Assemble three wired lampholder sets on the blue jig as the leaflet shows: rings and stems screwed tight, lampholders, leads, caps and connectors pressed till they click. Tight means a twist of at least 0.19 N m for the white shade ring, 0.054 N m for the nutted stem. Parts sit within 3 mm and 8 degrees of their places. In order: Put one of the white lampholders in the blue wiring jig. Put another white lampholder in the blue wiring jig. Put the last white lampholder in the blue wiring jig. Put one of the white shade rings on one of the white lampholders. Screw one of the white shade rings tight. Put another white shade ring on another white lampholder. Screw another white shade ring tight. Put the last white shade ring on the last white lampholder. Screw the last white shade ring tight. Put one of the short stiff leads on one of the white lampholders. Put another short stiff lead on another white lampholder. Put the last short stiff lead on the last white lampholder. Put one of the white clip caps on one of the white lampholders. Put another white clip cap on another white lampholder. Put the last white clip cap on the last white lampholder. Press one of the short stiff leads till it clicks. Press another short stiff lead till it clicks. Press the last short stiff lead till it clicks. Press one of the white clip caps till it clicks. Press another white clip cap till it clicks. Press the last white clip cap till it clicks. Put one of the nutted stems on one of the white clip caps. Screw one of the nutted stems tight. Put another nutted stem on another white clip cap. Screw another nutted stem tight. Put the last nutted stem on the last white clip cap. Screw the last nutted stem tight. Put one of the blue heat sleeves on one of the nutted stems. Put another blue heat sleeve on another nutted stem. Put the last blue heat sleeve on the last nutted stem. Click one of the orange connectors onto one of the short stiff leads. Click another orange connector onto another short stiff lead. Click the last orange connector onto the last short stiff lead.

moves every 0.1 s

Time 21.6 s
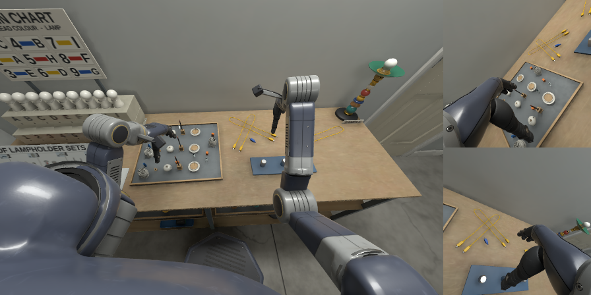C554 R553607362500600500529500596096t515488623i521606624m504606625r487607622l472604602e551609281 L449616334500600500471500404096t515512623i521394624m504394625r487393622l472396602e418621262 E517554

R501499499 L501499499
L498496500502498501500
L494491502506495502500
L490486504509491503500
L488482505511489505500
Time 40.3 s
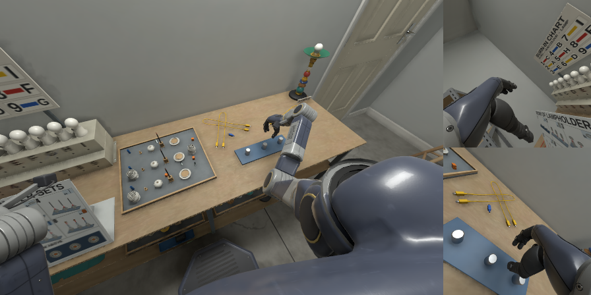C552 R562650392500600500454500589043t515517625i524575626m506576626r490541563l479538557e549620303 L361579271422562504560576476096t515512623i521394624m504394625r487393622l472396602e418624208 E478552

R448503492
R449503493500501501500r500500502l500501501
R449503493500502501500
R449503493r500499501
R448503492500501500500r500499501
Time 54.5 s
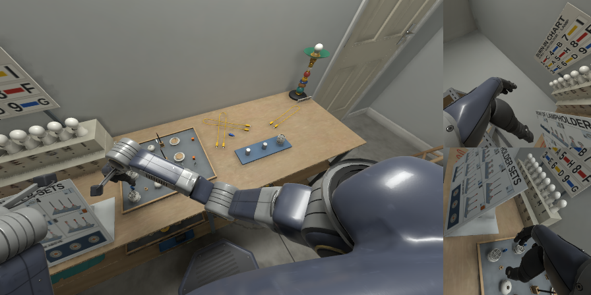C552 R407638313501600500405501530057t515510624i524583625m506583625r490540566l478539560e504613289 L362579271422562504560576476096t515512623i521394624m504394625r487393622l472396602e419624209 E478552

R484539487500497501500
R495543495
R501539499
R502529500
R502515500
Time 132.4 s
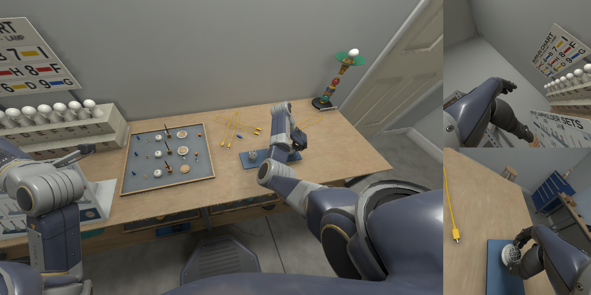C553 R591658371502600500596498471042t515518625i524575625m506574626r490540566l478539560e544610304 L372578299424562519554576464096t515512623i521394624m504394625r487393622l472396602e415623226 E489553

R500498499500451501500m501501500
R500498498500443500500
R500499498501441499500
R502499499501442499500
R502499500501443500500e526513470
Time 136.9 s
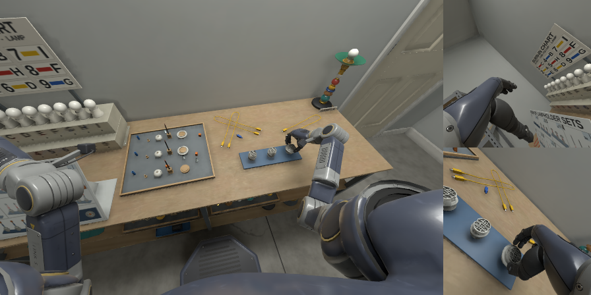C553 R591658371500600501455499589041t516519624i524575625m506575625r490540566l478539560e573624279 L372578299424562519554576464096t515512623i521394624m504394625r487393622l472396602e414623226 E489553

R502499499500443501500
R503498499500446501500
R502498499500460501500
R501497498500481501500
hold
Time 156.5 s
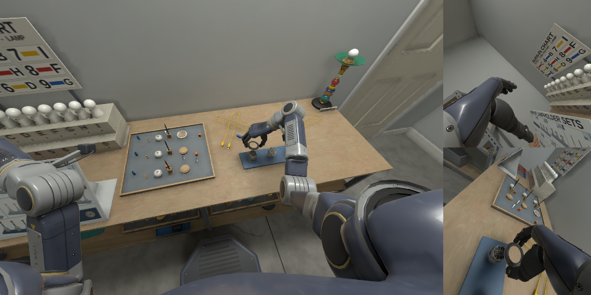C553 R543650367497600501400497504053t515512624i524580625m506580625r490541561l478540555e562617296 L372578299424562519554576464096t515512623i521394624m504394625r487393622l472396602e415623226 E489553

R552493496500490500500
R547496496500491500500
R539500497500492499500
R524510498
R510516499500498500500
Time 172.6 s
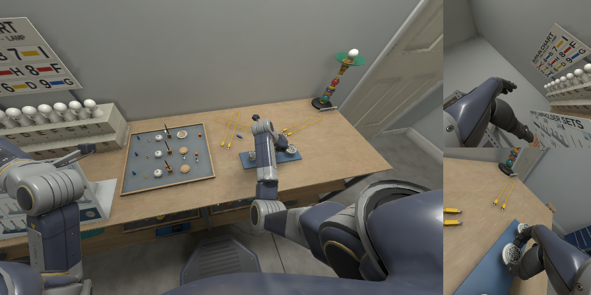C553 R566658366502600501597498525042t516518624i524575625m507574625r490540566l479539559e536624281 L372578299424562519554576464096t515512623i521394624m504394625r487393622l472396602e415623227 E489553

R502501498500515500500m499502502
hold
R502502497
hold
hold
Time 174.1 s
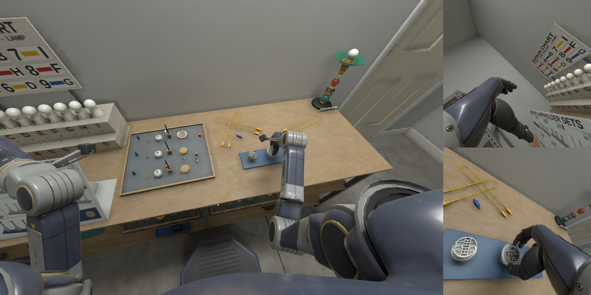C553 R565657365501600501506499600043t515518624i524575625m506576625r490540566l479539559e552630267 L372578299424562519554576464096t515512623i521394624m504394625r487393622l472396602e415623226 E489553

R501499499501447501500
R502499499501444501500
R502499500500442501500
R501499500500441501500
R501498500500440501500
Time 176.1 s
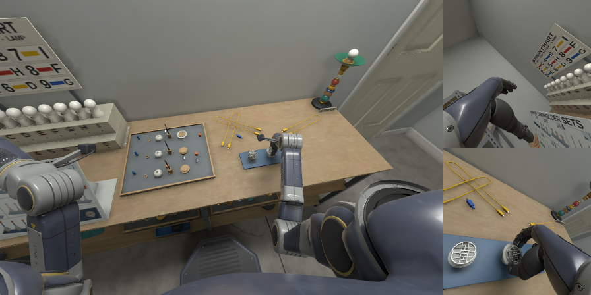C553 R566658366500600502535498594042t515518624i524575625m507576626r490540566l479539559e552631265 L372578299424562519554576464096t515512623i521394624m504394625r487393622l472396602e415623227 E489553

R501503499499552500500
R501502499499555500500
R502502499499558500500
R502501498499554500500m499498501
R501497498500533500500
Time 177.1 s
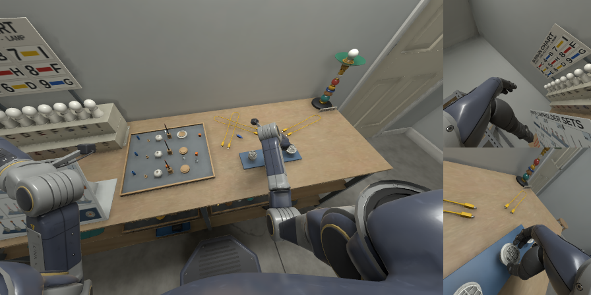C553 R566657365501600500576499565042t515518624i524575625m506575626r490540566l479539559e550629272 L372578299424562519554577464096t515512623i521394624m504394625r487393622l472396602e415623226 E489553

R501499500501447500500e514505476
R501499500501448500500e520502486
R501499500501447501500e524499497
R501499500501446501500e531496507
R502499500501445501500e536492517
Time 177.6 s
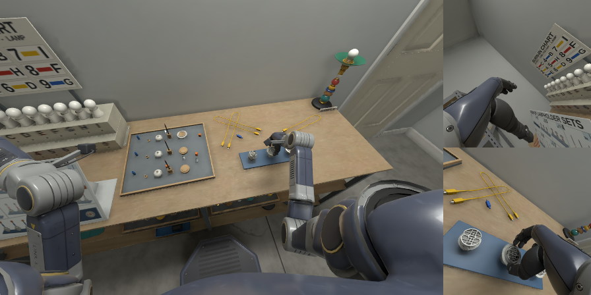C553 R565657365500600501486499599042t515518624i524575625m506576625r490540566l479539559e561630267 L372578299424562519554576464096t515512623i521394624m504394625r487393622l472396602e415623226 E489553

R502499499500443501500
R502499499500441501500
R502499500500440501500
R501499500500440501500
R501498500500440501500
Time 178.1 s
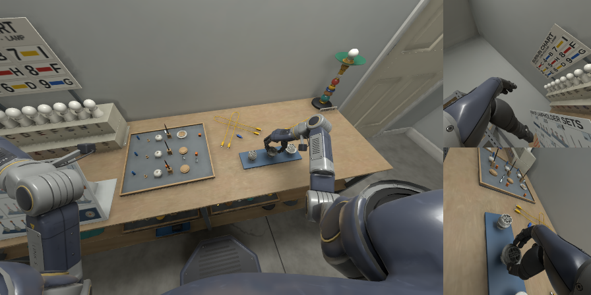C553 R566657365499600500405499532042t515518624i524575625m506576625r490540566l479539559e579618287 L372578299424562519553577464096t515512623i521394624m504394625r487393622l472396602e414623226 E489553

R501497499500452501500
R500497499500476501500
hold
R500499498500499500500
hold
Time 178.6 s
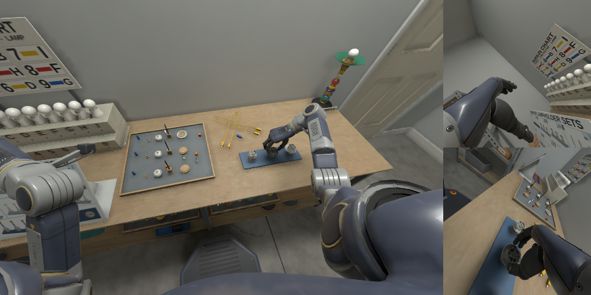C553 R566657365498600500401498488042t515518624i524575625m506576625r490540566l479539559e582608298 L372578299424562519553577464096t515512623i521394624m504394625r487393622l472396602e415623226 E489553

hold
R500504500
R500507500500505500500
R500505499500525500500
R500502498500547500500e492533456
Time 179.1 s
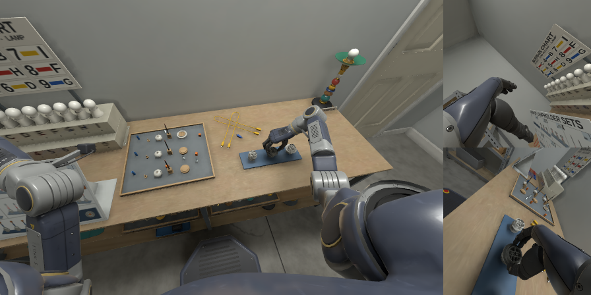C553 R566658365498600500400498504042t515518624i524575625m506575625r490540566l479539559e581612294 L372578299424562519554576464096t515512623i521394624m504394625r487393622l472396602e415623226 E489553

R501502498500558500500m500500501
R500502498500560500500
R500502499500561499500t500499500
R500502499500560499500
R500502499500557500500e463515472
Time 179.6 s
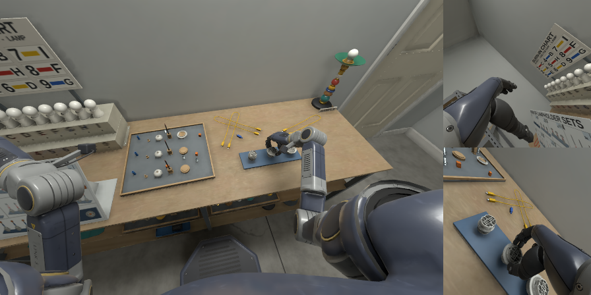C553 R566659366499600502458498591042t515518624i524575625m507576625r490540566l479539559e567628270 L372578299424562519554576464096t515512623i521394624m504394625r487393622l472396602e415623227 E489553

R501502499500554500500e464509482
R501502499500553500500t501500500e470505491
R502502499500553500500e476501500
R502502498499553499500e479499512
R501502498499554499500m499499501
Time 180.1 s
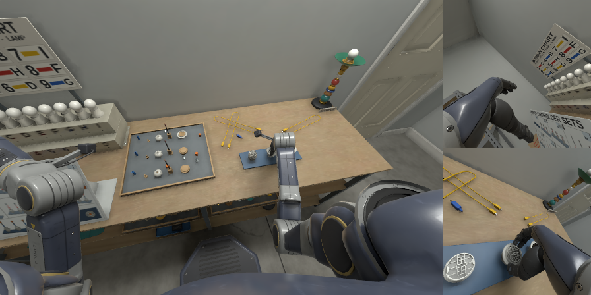C553 R566659366500600502552498585042t515518624i524575625m507575625r490540566l479539559e552630267 L372578299424562519554576464096t515512623i521394624m504394625r487393622l472396602e415623227 E489553

R501502499499556500500
R502503499499558500500
R501501498500552500500
R500497498500531500500t499501500m500501501
R501494498499503500500
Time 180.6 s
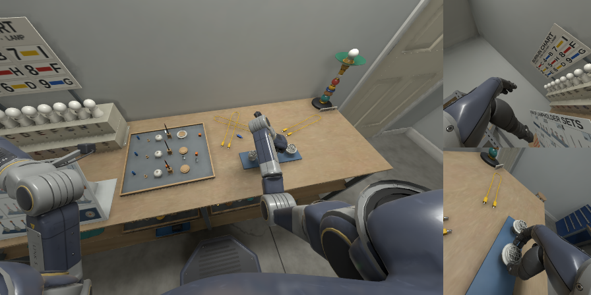C553 R566658365502600501599498513042t515518624i524575625m506575626r490540566l479539559e546624284 L372578299424562519554576464096t515512623i521394624m504394625r487393622l472396602e415623226 E489553

R502494498499472500500m500501500
R501497498500451500500m500500499
R500499498500444500500
R500499499500445500500
R501499500501447500500e511504477
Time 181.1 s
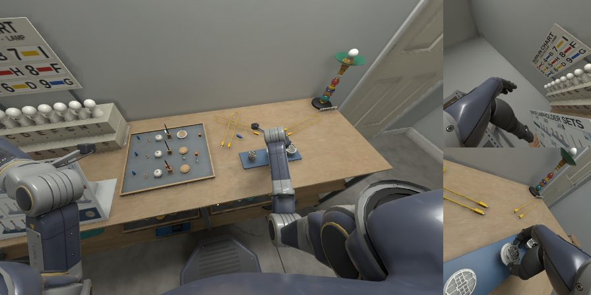C553 R566657365501600500559499581041t515519624i524575625m506575625r490540566l479539559e551630269 L372578299424562519554576464096t515512623i521394624m504394625r487393622l472396602e415623227 E489553

R501499500501448501500e517502487
R501499499501449501500e522499497
R501499499501450501500
R501500499501448501500
R501500500501444501500
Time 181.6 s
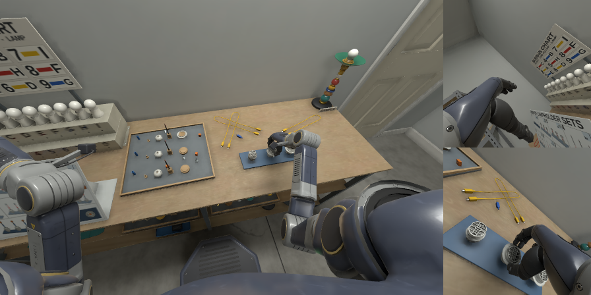C553 R566657365500600501468499595041t515519624i524575625m506575625r490540566l479539559e560629270 L372578299424562519553577464096t515512623i521394624m504394625r487393622l472396602e415623226 E489553

R501499501500442501500
R501498500500440501500
R501498499500440501500
R501499499500440501500
R501500499500450501500
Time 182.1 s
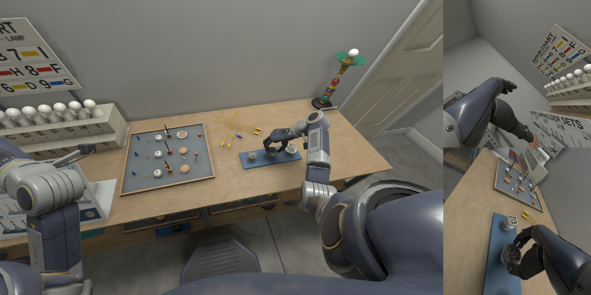C553 R566658365499600500401499512041t515519624i524575625m506575625r490540566l479539559e575615293 L372578299424562519553577464096t515512623i521394624m504394625r487393622l472396602e415623226 E489553

R501503499500473500500
R500505499500501500500
R499503499500531500500
R500502499500552500500m500501501
R501502499500560500500t501500500e477536449
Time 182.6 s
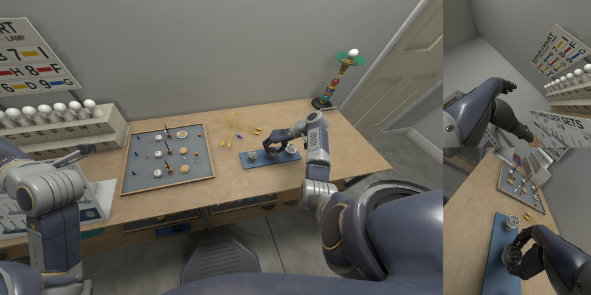C553 R566659366498600500404498529041t514519624i524575625m506574625r490540566l479539559e573619289 L372578299424562519554577464096t515512623i521394624m504394625r487393622l472396602e415623226 E489553

R501502499500561500500m500502501
R500502499500561500500t501499500
R500502499500560500500
R501502499500557500500e469511471
R501502499500554500500e470506482
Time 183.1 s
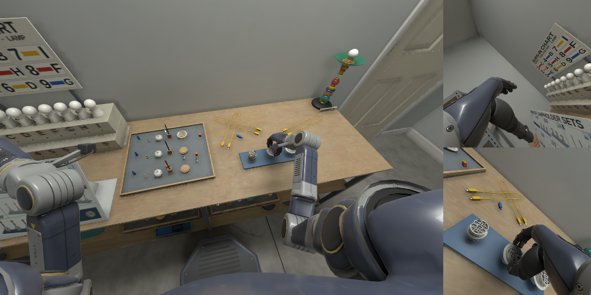C553 R566659366499600502482498598042t515518624i524575625m506575625r490540566l479539559e558630268 L372578299424562519554576464096t515512623i521394624m504394625r487393622l472396602e415623227 E489553

R501502499500553500500e474503491
R502502499500552500500e477500501
R502502498500552500500e478497512
R502502498499554500500
R502502498499556500500
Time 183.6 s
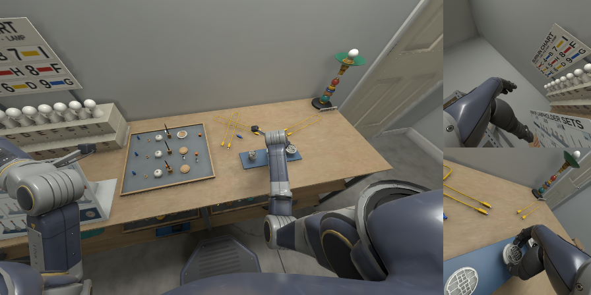C553 R565659366500600501571499570042t515518624i524576625m506576625r490540566l479539559e546629270 L372578299424562519554576464096t515512623i521394624m504394625r487393622l472396602e415623227 E489553

R503502499500559499500m500501501
R503502498500549499500
R502501498500526500500
Rt500501500
R502501497500502500500
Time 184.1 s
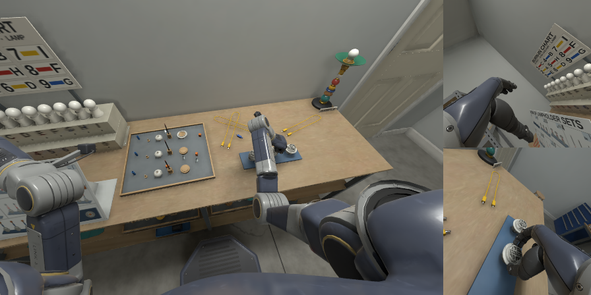C553 R566659366502600501599498513043t515518624i524576625m507575625r490540566l479539559e540624284 L372578299424562519554576464096t515512623i521394624m504394625r487393622l472396602e415623226 E489553

hold
Rm499502501
Rt499501500
R502500498
R502496498500501501500m499502501
R502493499500490501500
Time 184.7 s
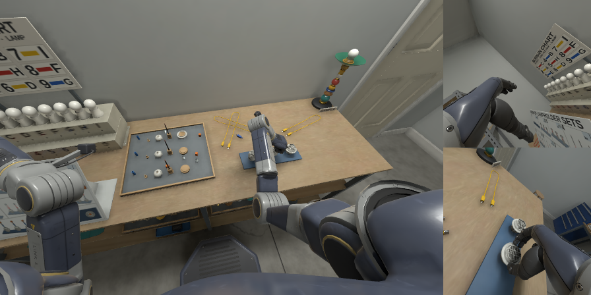C553 R566658365502600500599498514042t515519624i524576625m506577626r490540566l479539559e539624284 L372578299424562519554576464096t515512623i521394624m504394625r487393622l472396602e415623226 E489553

R502494500500466501500m500499500
R501498499500449500500t500499500
R501499498501444500500m501499499
R501499498501445500500
R501499499501447500500e519505480
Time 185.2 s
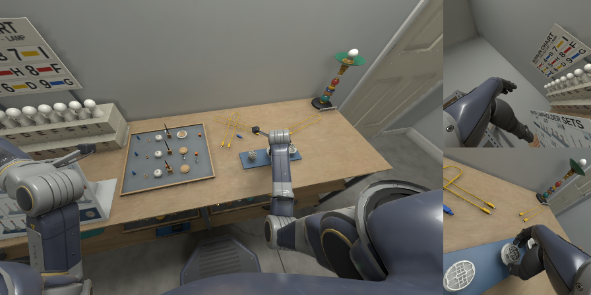C553 R565657365501600500547499588042t515518624i524576625m506576625r490540566l479539559e547630268 L372578299424562519554576464096t515512623i521394624m504394625r487393622l472396602e415623227 E489553

R501499500501448501500e523502491
R501499500501449501500e525500501
R501499500501448501500e529497510
R502500499501446501500e532492520
R502499499501443501500
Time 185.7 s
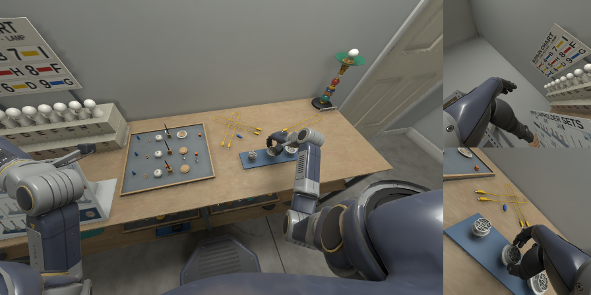C553 R566657365500600501452499588042t515518624i524576625m507576625r490540566l479539559e561629271 L372578299424562519553576464096t515512623i521394624m504394625r487393622l472396602e415623226 E489553

R501499499500441501500
R501499499500440501500
R501499499500440501500
R501498499500441501500
R501500499500456501500
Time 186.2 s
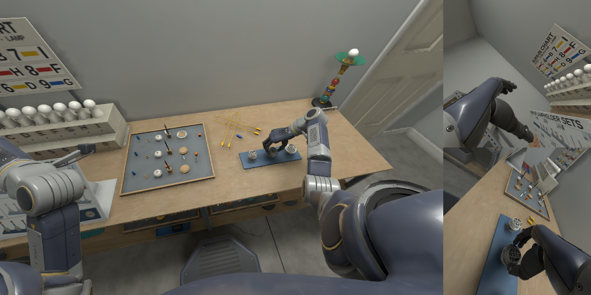C553 R566658365498600500400498498042t515518624i524576625m507576625r490540566l479539559e576614294 L372578299424562519553577464096t515512623i521394624m504394625r487393622l472396602e415623226 E489553

R501505499500480500500
R500506499500511500500
R500502499500540500500
R501502498499556500500
R501502498499560500500t501500500m499500501
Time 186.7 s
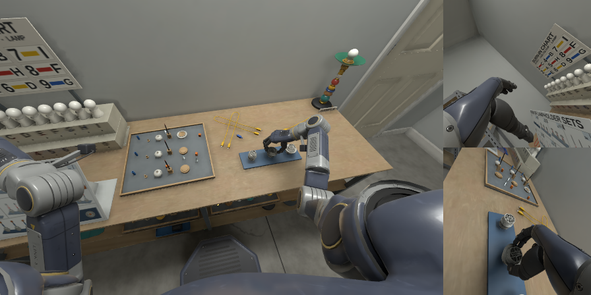C553 R566659366498600500411498546043t514518624i524576625m507576625r490540566l479539559e573620287 L372578299424562519554577464096t515512623i521394624m504394625r487393622l472396602e415623227 E489553

R501502499500561500500m499499501
R501502499500561499500
R501502499500558499500
R501502499500554500500
R502502498500550500500
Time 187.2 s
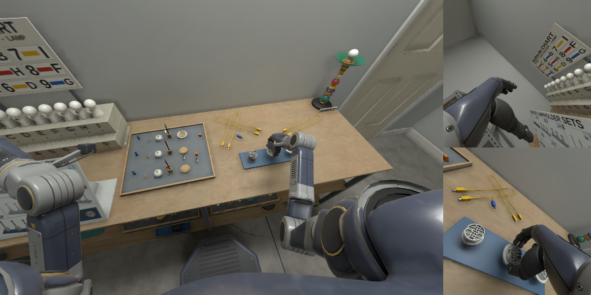C553 R566659366500600502496498600043t515518624i524576625m506576625r490540566l479539559e558630267 L372578299424562519554576464096t515512623i521394624m504394625r487393622l472396602e415623227 E489553

R502502498500548500500m500499500
R501502499500547500500
R501502499500548500500
R501502499500551500500e501495525
R501502499500554500500m500499501
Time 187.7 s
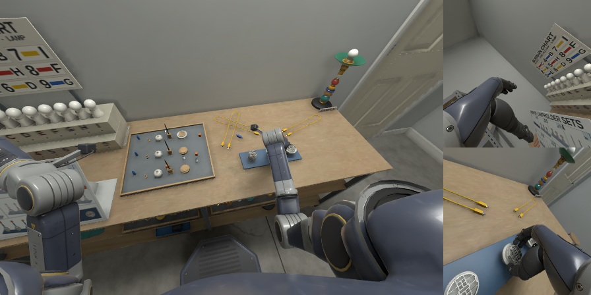C553 R566659366501600502576498565043t515518624i524576625m506575625r490540566l479539559e555630270 L372578299424562519554576464096t515512623i521394624m504394625r487393622l472396602e415623227 E489553

R502502499500557500500
R501500499500552500500t500501500
R501496498499531500500
R501494498500504501500
R501494498500473501500
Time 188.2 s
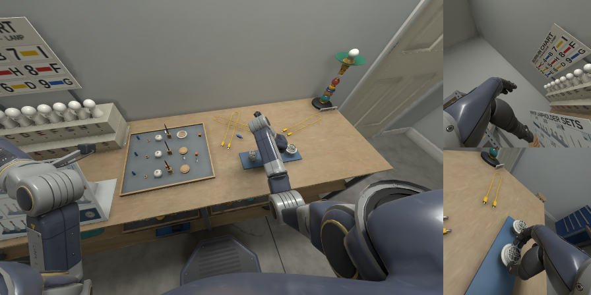C553 R566658365502600500598498522042t515518624i524576625m506575626r490540566l479539559e553624285 L372578299424562519554576464096t515512623i521394624m504394625r487393622l472396602e415623226 E489553

R501497498500451500500m500501499
R501498498500444500500
R500499499501445500500
R500499500501448500500e506505474
R501499500501450500500e514502485
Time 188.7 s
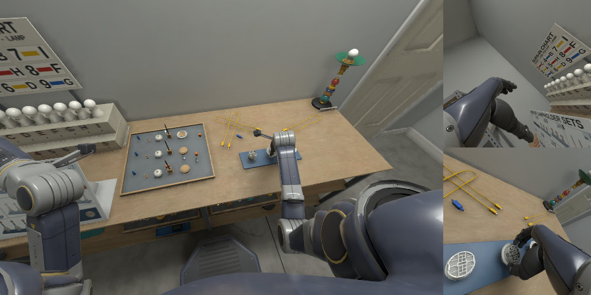C553 R565657365501600501534499594042t515518624i524576625m506576625r490540566l479539559e557630266 L372578299424562519554576464096t515512623i521394624m504394625r487393622l472396602e415623226 E489553

R501499500501449501500e524498495
R501499500501447501500e535494504
R502499499501445501500
R503500499500443501500
R501499500500441501500
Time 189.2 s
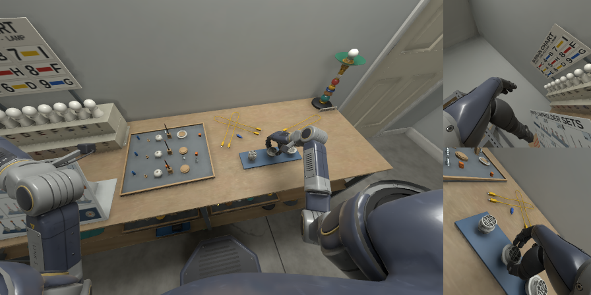C553 R566658365500600501437499578042t515518624i524576625m506576625r490540566l479539559e573626271 L372578299424562519554576464096t515512623i521394624m504394625r487393622l472396602e414623227 E489553

R501499500500440501500
R501499499500440501500
R501498499500440501500
R501497500500452501500e512461547
R500497500500475501500
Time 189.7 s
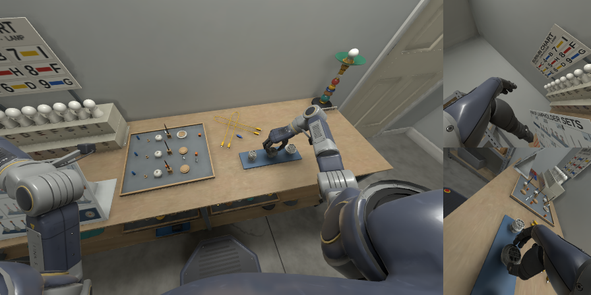C553 R566658365498600500400498490042t515518624i524576625m506576625r490540566l479539559e586608295 L372578299424562519553576464096t515512623i521394624m504394625r487393622l472396602e414623226 E489553

hold
hold
hold
R500503499
R500507499500504500500
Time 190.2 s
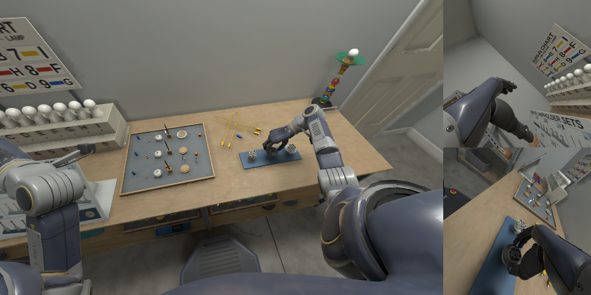C553 R566658365498600500401498489042t515518624i524576625m506576625r490540566l479539559e586606297 L372578299424562519554576464096t515512623i521394624m504394625r487393622l472396602e415623226 E489553

R499506499500525500500
R500503499500547499500
R500502498500558500500
R500502498500561500500m500500501
R500502499499561500500t501500500
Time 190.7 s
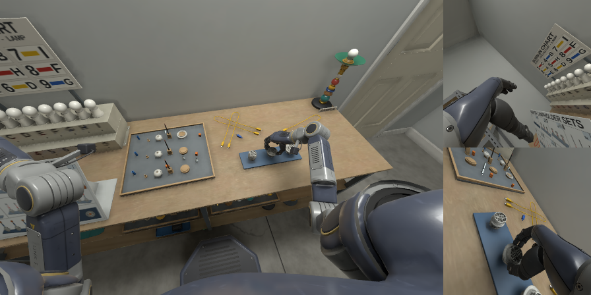C553 R565659366499600501430498572042t514519624i524576625m507576625r490540566l479539559e579622277 L372578299424562519554577464096t515512623i521394624m504394625r487393622l472396602e415623227 E489553

R500502500500560500500m499499501
R500501500500557500500e460516473
R500501499500554500500e461511484
R501502499500553500500m500500501e466506493
R501502498500553499500e473503502
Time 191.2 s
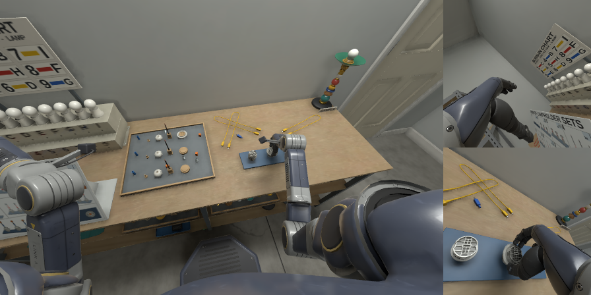C553 R566659366500600502526498597042t515518624i524576625m506575625r490540566l479539559e559630265 L372578299424562519554576464096t515512623i521394624m504394625r487393622l472396602e415623227 E489553

R501502498499553499500m500500501
R501503499499552500500
R502503499500553500500
R501503499499557500500
R501501498499554500500
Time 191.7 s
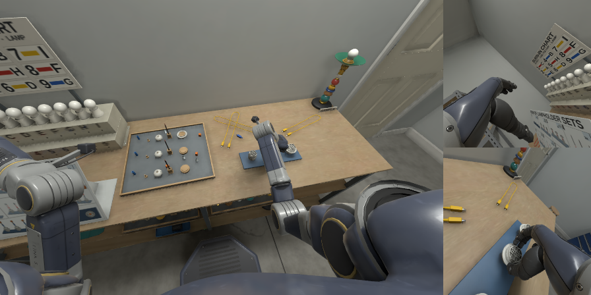C553 R566659366501600501595498530042t515518624i524576625m506575625r490540566l479539559e554627279 L372578299424562519554576464096t515512623i521394624m504394625r487393622l472396602e415623227 E489553

R500497498499533500500
R501494498499506500500t499500500
R501494498500475500500
R501497498500452500500m500500499
R500499498500444500500
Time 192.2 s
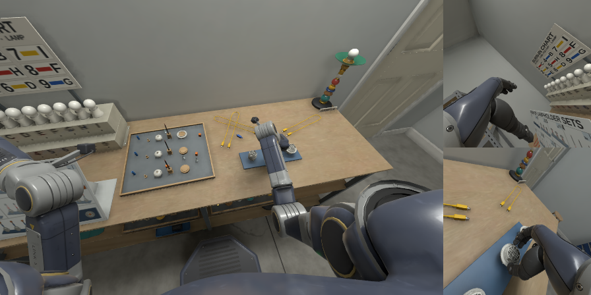C553 R566658365501600500582499557042t515518624i524576625m506575626r490540566l479539559e554628277 L372578299424562519554576464096t515512623i521394624m504394625r487393622l472396602e415623226 E489553

R500499499500445500500
R500499500501448500500
R501499500501451501500
R501499500501452501500e512499495
R501499500501451500500
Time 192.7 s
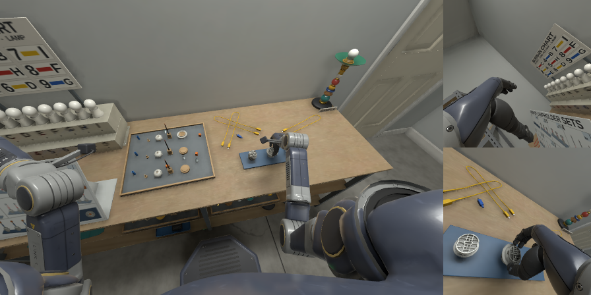C553 R566658365500600501502499600042t515518624i524576625m506575625r490540566l479539559e558630265 L372578299424562519554576464096t515512623i521394624m504394625r487393622l472396602e415623226 E489553

R502499499501450500500e523494514
R501499499500446501500
R502500500500442501500
R500499500500440501500
R501499500500440501500
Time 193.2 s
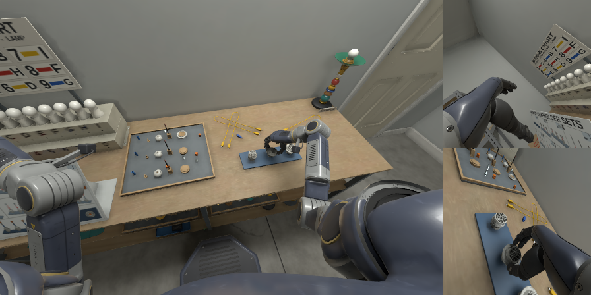C553 R566658365500600501414499551042t515518624i524576625m506575625r490540566l479539559e572624279 L372578299424562519553576464096t515512623i521394624m504394625r487393622l472396602e415623226 E489553

R501498499500440501500
R500498499500444501500
R500502499500465501500
R500506499499492501500
R500505499500523500500
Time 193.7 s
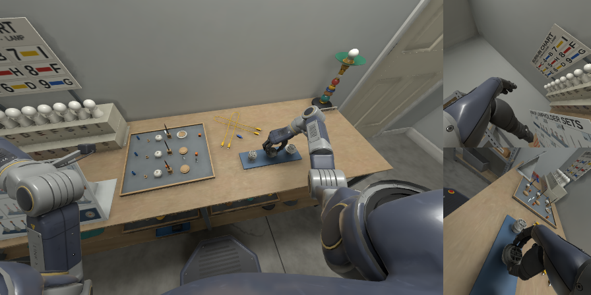C553 R566660365498600499400498495042t515518624i524576625m506575625r490540566l479539559e580610298 L372578299424562519554576464096t515512623i521394624m504394625r487393622l472396602e415623226 E489553

R500502499500547499500
R501502498500559500500t501500500m500501501
R501502499500561500500
R500502499500561500500
R500502499499561500500
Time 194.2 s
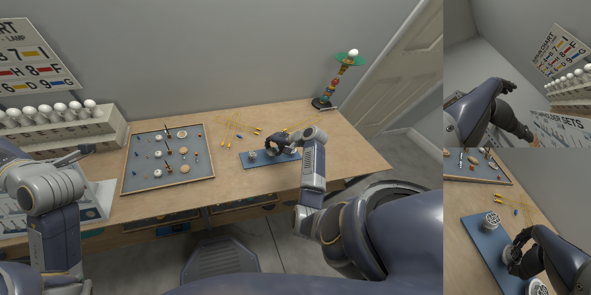C553 R566660366499600501448498585042t515518624i524576625m507575625r490540566l479539559e568627274 L372578299424562519554576464096t515512623i521394624m504394625r487393622l472396602e415623227 E489553

R500501499500558500500
R501502499500555500500e468508479
R501502499500553500500e470505490
R501502498500551499500e476502499
R502502498500551499500m499500501e479499509
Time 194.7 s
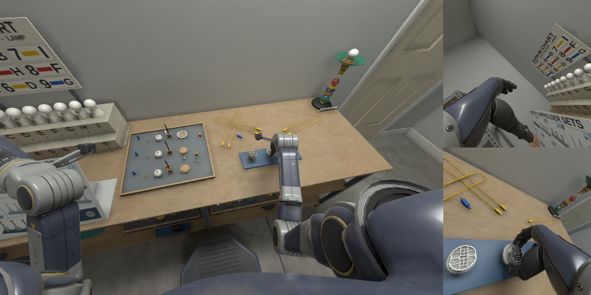C553 R565660366501600502542498591043t515518624i524576625m507576625r490540566l479539559e553631265 L372578299424562519554576464096t515512623i521394624m504394625r487393622l472396602e415623227 E489553

R502502499499553500500
R502502499499556500500
R502502498500559500500
R502502498500555500500
R501502498500533500500
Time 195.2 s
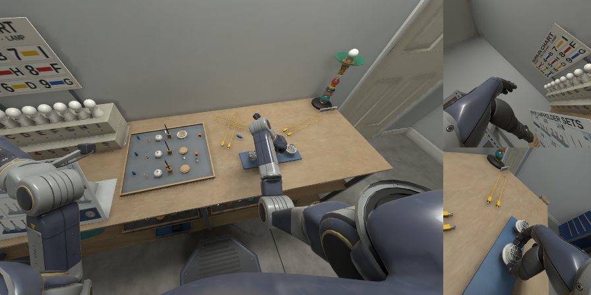C553 R566660366502600501599498516042t515518624i524576625m506575625r490540566l479539559e544625282 L372578299424562519554576464096t515512623i521394624m504394625r487393622l472396602e415623226 E489553

R501502498499512500500t499500500m500501501
hold
R502502497500501500500
hold
R501500498
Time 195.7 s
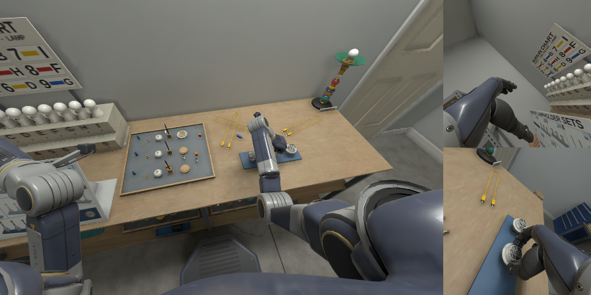C553 R566660366503600500599497512042t515518624i524576625m506575625r490540566l479539559e543624285 L372578299424562519554576464096t515512623i521394624m504394625r487393622l472396602e415623226 E489553

R501497499t499501500
R502494499500495501500t500501500m500501501
R502494499500473501500
R501497499501452500500m500500499
R500498498501445500500m500499499
